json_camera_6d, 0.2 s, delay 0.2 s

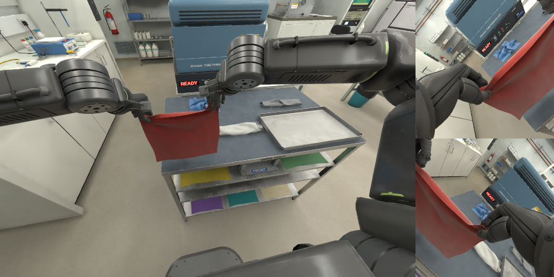R 15 -101 443, -5 59 81, -35 -77 54, 0, tips 13 34 104, 17 46 105, 3 45 105, -11 40 102, -23 41 92. L -187 -59 431, -1 58 81, 1 81 -58, 0, tips 13 -37 103, 18 -48 105, 3 -47 104, -10 -44 102, -23 -46 92. Base. Camera 505, 0 -69 -72
{"right": {"position": [0.015, -0.101, 0.443], "rotation": [-0.937, 0.254, -0.239, -0.346, -0.766, 0.542], "gripper": 0.000, "thumb": [0.013, 0.034, 0.104], "index": [0.017, 0.046, 0.105], "middle": [0.003, 0.045, 0.105], "ring": [-0.011, 0.040, 0.102], "little": [-0.023, 0.041, 0.092]}, "left": {"position": [-0.187, -0.059, 0.431], "rotation": [1.000, -0.008, 0.013, 0.014, 0.811, -0.584], "gripper": 0.000, "thumb": [0.013, -0.037, 0.103], "index": [0.018, -0.048, 0.105], "middle": [0.003, -0.047, 0.104], "ring": [-0.010, -0.044, 0.102], "little": [-0.023, -0.046, 0.092]}, "base": [0.000, 0.000, 0.000]}

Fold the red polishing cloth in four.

{"right": {"position": [0.016, -0.092, 0.444], "rotation": [-0.935, 0.259, -0.244, -0.352, -0.763, 0.542], "gripper": 0.000, "thumb": [0.013, 0.037, 0.103], "index": [0.018, 0.044, 0.105], "middle": [0.004, 0.044, 0.104], "ring": [-0.011, 0.040, 0.102], "little": [-0.023, 0.041, 0.092]}, "left": {"position": [-0.186, -0.051, 0.432], "rotation": [1.000, -0.007, 0.013, 0.013, 0.810, -0.586], "gripper": 0.000, "thumb": [0.014, -0.043, 0.101], "index": [0.017, -0.043, 0.103], "middle": [0.003, -0.046, 0.104], "ring": [-0.010, -0.045, 0.102], "little": [-0.023, -0.046, 0.092]}, "base": [0.000, 0.000, 0.000]}
